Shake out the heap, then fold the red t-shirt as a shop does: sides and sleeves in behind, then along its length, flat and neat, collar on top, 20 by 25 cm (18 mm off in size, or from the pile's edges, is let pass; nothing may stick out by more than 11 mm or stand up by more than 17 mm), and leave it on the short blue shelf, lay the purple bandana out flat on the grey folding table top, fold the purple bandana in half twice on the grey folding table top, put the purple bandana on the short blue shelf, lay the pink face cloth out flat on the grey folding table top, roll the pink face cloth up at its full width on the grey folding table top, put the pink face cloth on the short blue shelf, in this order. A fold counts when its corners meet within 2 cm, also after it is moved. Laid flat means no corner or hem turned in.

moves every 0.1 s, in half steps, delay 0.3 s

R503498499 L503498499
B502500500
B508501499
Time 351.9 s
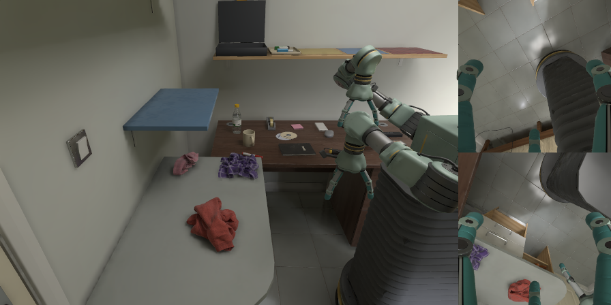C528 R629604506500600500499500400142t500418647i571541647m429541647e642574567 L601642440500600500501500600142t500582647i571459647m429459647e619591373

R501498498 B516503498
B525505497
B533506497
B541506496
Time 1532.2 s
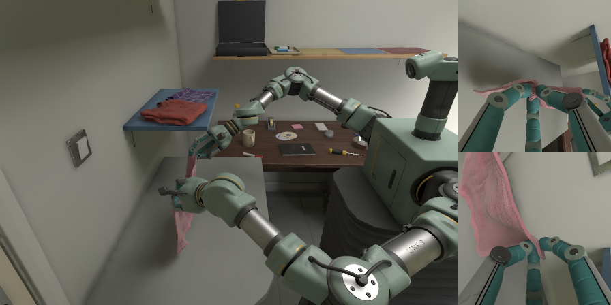C528 R470619464419550470447457573001t500495648i510509648m493502649e570568525 L465619405444550566468413539004t500510648i509496648m493493647e550605321

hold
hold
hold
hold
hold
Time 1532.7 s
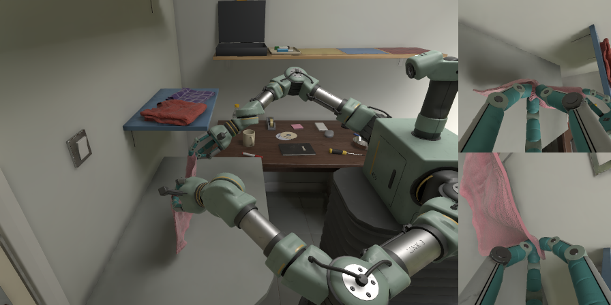C528 R470619464419550470447457573001t500495648i510509648m493502649e570568525 L465619405444550566468413539004t500510648i509496648m493493647e550605321

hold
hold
R497504501500498500500 L497504501
R491512504500496500500 L490514501
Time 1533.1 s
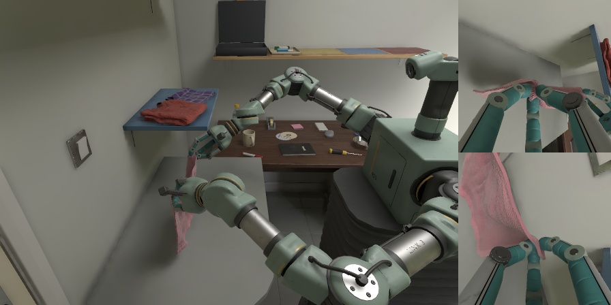C528 R470619464419550470447457573001t500495648i510509648m493502649e570568525 L465619405444550566468413539004t500510648i509496648m493493647e550605321

R483528507499492502500 L484528505502500501500
R482538508501490503500 L483540507503502499500
R493546508501488503500 L494546506
R511544506501488503500 L510546503502502501500
R532540504499488502500 L531538501
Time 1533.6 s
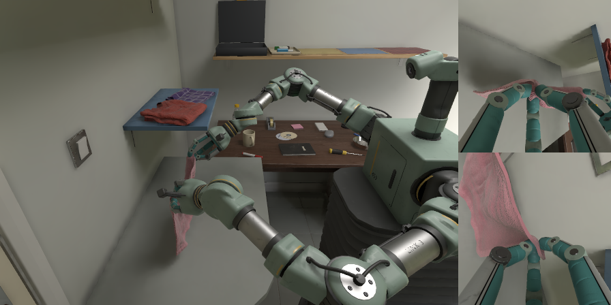C528 R468621464419550469445457572001t500495648i510509648m493502649e569570524 L463621406444550566468413539004t500510648i509496648m493493647e549606322

R545534502499488502500 L546532500501502503500
R549530502499490502500e516548538 L550530500502502501500
R550532500499492502500 L550532500
R547534501499494502500 L548534499
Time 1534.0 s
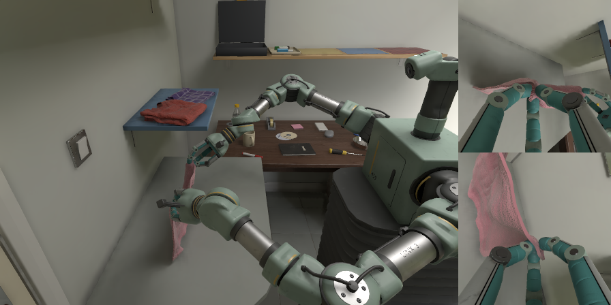C528 R468629465421549463441456568001t500495648i510509648m493502649e569577527 L463629406445549567469413538004t500510648i509496648m493493647e550611322

R547534498499494502500 L548534499500502500500
R547534498500494500500 L547534498
R549534497e517552527 L548534499
R548534499500496500500e516554525 L548534496502502501500
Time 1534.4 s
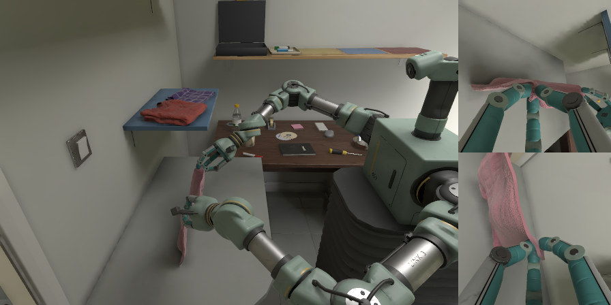C528 R475634465422548459438456565001t500495648i510509648m493502649e572584534 L470634406445548568470412538004t500510648i509496648m493493647e553615316

R548534499499496502500e520558527 L548534499
R546534500499494502500e518554521 L547534498
R547536498e520556522 L547534498
R544536499500494500500e522558519 L547536498500502500500
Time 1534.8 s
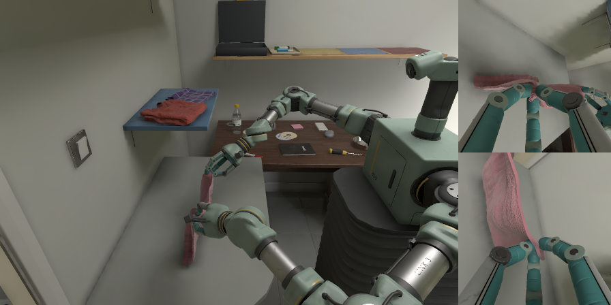C528 R483640465424548457437456563001t500495648i510509648m493502649e576592539 L478640406445548568470412538004t500510648i509496648m493493647e557619312

R544538499e525562521 L545538497
R544536499499494502500e524560515 L544538499
R544536499e525560513 L544536499
R545538497499496502500e526560512 L544538499
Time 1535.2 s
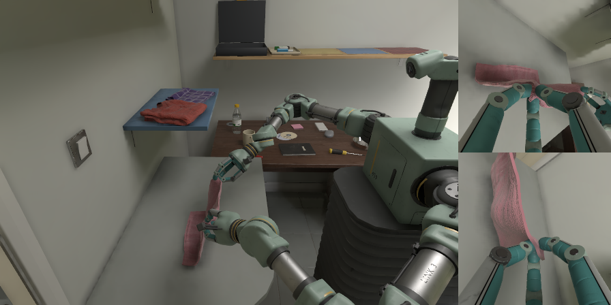C528 R491647464425548455435456562001t500495648i510509648m493502649e580602544 L486647405446548569471412538004t500510648i509496648m493493647e561623308

R544540499500496500500e526560510 L544538499502502501500
R542540498500496500500e528556511 L542538498
R542540498500494500500e529552509 L543538496
R542540498e532556508 L545540497
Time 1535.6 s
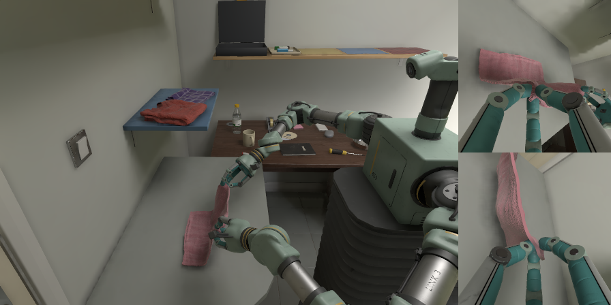C528 R498654464426547453434456560001t500495648i510509648m493502649e584612547 L493654405446548570471412538004t500510648i509496648m493493647e565628306

R543538501499496502500e536560506 L544538499
R544538499499496502500e538562505 L544538499500502500500
R543538501499494502500e542564502 L542538498
R543538501e541560500 L544538499
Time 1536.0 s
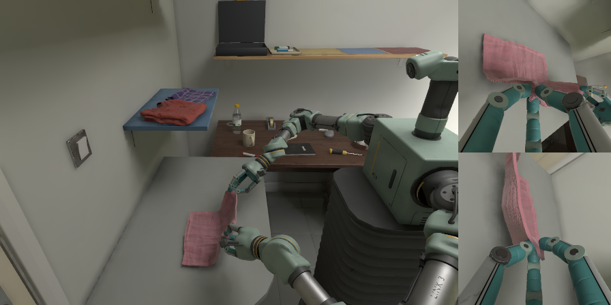C528 R505661464427547451432456558001t500495648i510509648m493502649e590621549 L500661405447547570472412537004t500510648i509496648m493493647e569633304

R543538501500494500500e543556501 L544538499502502501500
R544538499e541550500 L544538499
R542538498499494502500e542548498 L542538498
R543538496e543546496 L544538499
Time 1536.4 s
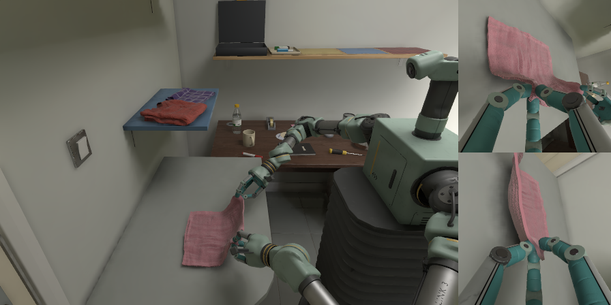C528 R512668464428547448430455556001t500495648i510509648m493502649e597631550 L507668404447547571472412538004t500510648i509496648m493493647e574638302

R544538499499494502500e545542497 L544538499
R544536499500494500500e541534500 L544538499500502500500e539542499
R544536499500492500500e538526502 L544536499e545548502
R544536499499492502500e538522502 L546536500502502501500e549550502
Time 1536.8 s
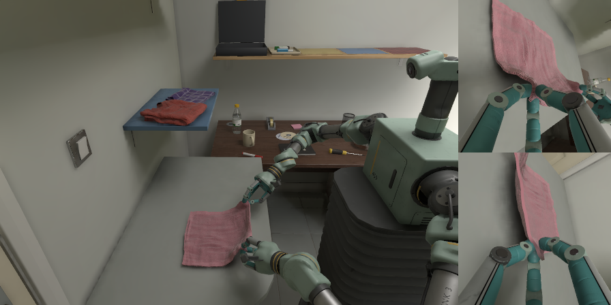C528 R518674463429546446429455555001t500495648i510509648m493502649e605640550 L513674404447546571473411537004t500510648i509496648m493493647e579643301

R545536502499490502500e538520502 L546534500502502501500e548544504
R538530502499492502500e533516502 L539530499e542536502
R530522503e525512500 L530522498e532528504
R518512501500496500500e513508500 L519512499
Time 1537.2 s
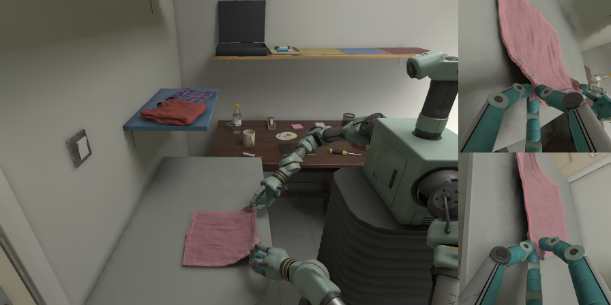C528 R526681463432546443427455552001t500495648i510509648m493502649e612645550 L521681404448546572473411537004t500510648i509496648m493493647e586650300

R509504500500498500500e504504500
hold
hold
hold
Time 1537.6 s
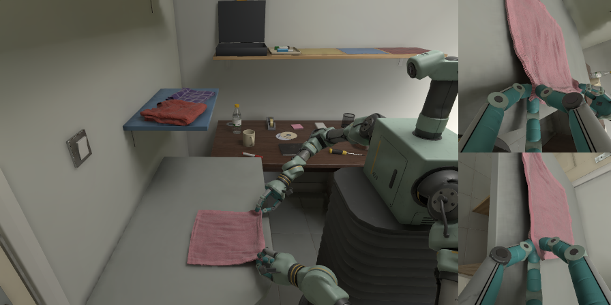C528 R532686464434545441425455549001t500495648i510509648m493502649e617647550 L527686404448546573473411537004t500510648i509496648m493493647e593655300

hold
R503498499
Rt500517490i479485485m524487483 Lt500481489i478512485m519514486
Rt500507494i488490490m514494489 Lt500490493i487506490m510509491
Rt500489499i501498496m497503496 Lt500505497i502498496m496500497
Rt500485499i509502498m487509498 Lt500512499i510493499m488496500
Rt500485500i510503500m486510499 Lt500513500i511492500m487495501
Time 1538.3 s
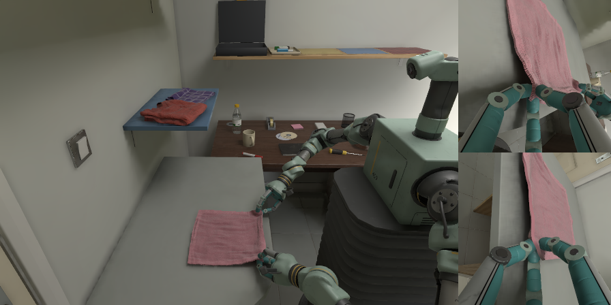C528 R532686464434545440425455549001t500495648i510509648m493502649e617647550 L527686404448546573473411537004t500510648i509496648m493493647e593656300

Rt500490500i509504501m488509501 L502498501m489495501
Ri504502500m495503500 Lt500503500i504498500m496498500
Rt500499500i501500500m499501500
Li499500500
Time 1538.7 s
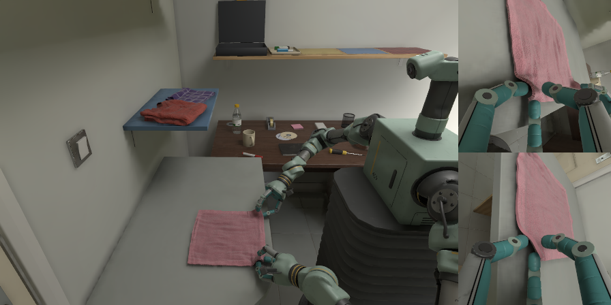C528 R532686464434545440425455549021t500481646i516510646m484508646e617647550 L527686404448546573473411537022t500520647i516491646m484491646e593656300

Rt500501500i499499500m501499500
Rt500505499i494497498m506497498
Rt500505498i493496497m507496497
Ri495498499m505497499
Rt500501500i499500500m501499500
Rt500499501i502501501m498501501
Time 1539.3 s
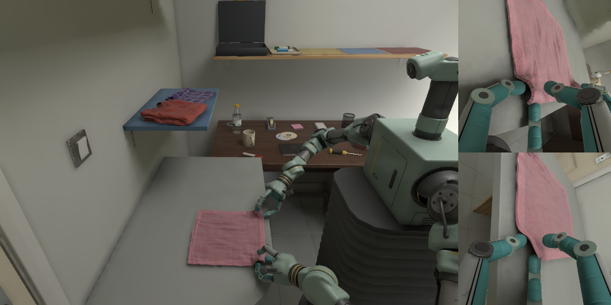C528 R532686463434545440425455549024t500480646i517510645m482510645e617647550 L527686404448546572473411537030t500523647i520488646m480488646e593656301

Rm498501501
Ri502501501 L502498496
R505498503m499501501 L504498493
R509498509t500499501m499501501 L506498489e512500495
R511496513e516496504 L508498486e515500492
R514496517e519496506 L510498482e518500492
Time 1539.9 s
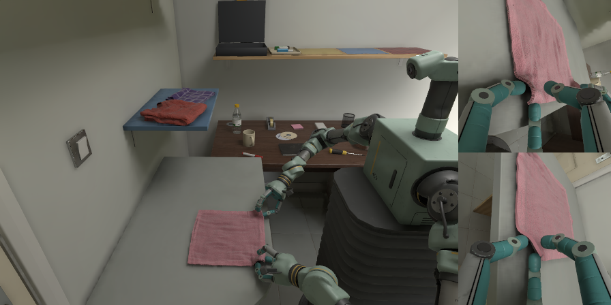C528 R532686464434545440425455549021t500481646i516509645m484509645e617647550 L527686404448546573473411537030t500523647i520488646m480488646e593656301

R515498518e521498507 L511498479e518496487
R516498520e520492509 L511498476e519496485
R518496521e521490511 L512496474e522494485
R517494523e523486512 L513494473e521490482
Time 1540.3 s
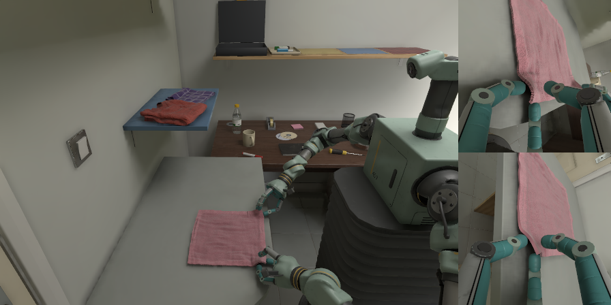C528 R533686466434545440425455549023t500480647i516509646m483510646e620647551 L528686401448546573473411537030t500523647i520488646m480488646e595655299

R519492524t500497500i503502501m497501500e523484512 L514492471e519484478
R520488527e522480514 L514488471
R521484525i503502501e525480513 L514484471
R519478524e523478512 L513478473
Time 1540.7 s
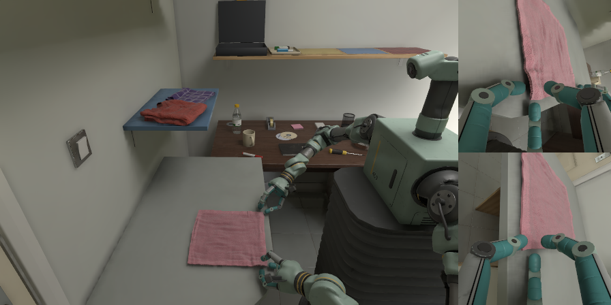C528 R536686470434545440425455549023t500480647i516509646m483510646e624645553 L529686397448546572473411537030t500523647i520488646m480488646e599655297

R515474519e518478512 L512472477
R512474516e514480512 L510474482
R509480509e508488507 L506480489
L503490495
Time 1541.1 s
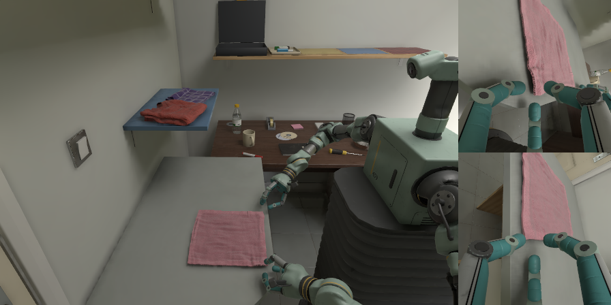C528 R539683474434545440425455549029t500477647i519511647m480511646e628642555 L531683392448546572473411537030t500523647i520488646m480488646e602650293

hold
hold
hold
hold
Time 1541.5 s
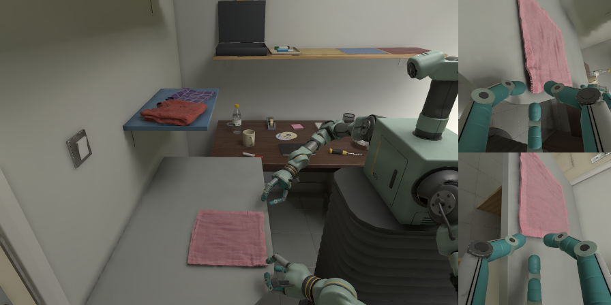C528 R540680475434545440425455549029t500477647i520511647m480511646e630639557 L532681390448546572473411537030t500523647i520488646m480488646e603647290

hold
hold
R500498500
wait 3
R499494497491506491500t500498500i502501500m499501500 L499494502504498493500t500502500i502499500m498499500
R496490495481514481500t500493500i507504500m494504500 L497490505509494487500t500507500i507497500m494496500
R490486492467524464500t500493500 L492486507515488476500
R487484491456530451500 L490484510518482467500
